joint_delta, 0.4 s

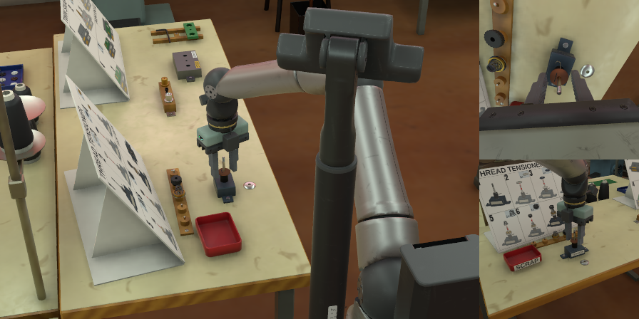R joints 10 52 46 79 -38 65 -160, 627 179 61, 0 0 -100, 36 -93 0, 39. Torso joints 467. Camera -858 427 1143, 80 -15 -57, -20 -98 -2

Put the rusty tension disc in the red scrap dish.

R500499500500500500500461
